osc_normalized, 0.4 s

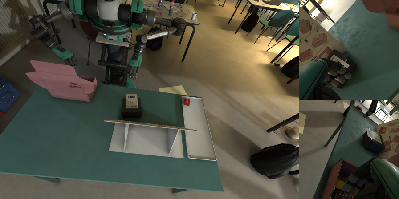R 456 -173 940, 0 0 -100, 17 98 0, 10, tips 15 34 125, 21 60 125, 4 59 125, -12 61 121, -28 62 109. L 445 223 937, 0 0 -100, -97 25 0, 72, tips 15 -3 125, 21 -90 126, 4 -90 125, -13 -91 122, -27 -92 108. Base. Camera 1151 305 1557, -62 6 -78, -6 99 13

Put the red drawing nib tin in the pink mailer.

[0.000, 0.000, 0.000, 0.000, 0.000, 0.000, 0.80, 0.000, 0.000, 0.000, 0.000, 0.000, 0.000, 0.000, 0.000, 0.000, 0.000, 0.000, 0.000, 0.000, 0.000, 0.000, 0.000, 0.000, 0.000, 0.000, 0.000, 0.000, -0.51, 0.000, 0.000, 0.000, 0.000, 0.000, 0.000, 0.000, 0.000, 0.000, 0.000, 0.000, 0.000, 0.000, 0.000, 0.000, 0.103, 0.734, 0.021]
